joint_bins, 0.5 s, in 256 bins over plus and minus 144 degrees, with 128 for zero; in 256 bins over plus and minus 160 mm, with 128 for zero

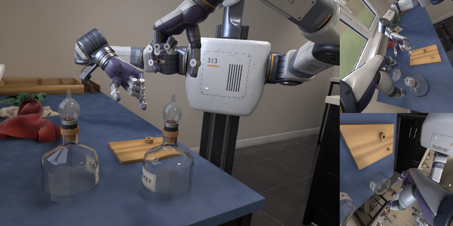R joints 70 87 -62 125 131 -57 -136, 435 -224 980, 72 49 -49, -68 65 -33, 44, tips 15 6 124, 15 87 126, 6 43 74, -10 40 66, -21 39 60. L joints 104 8 -77 65 125 -84 -47, 519 -88 1087, -1 -1 -100, 34 94 -1, 75, tips 15 -2 125, 23 -92 126, 6 -92 126, -10 -40 66, -22 -39 60. Torso joints 585. Base. Camera 1057 40 1126, -94 -23 -25, -26 96 7

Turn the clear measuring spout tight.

done
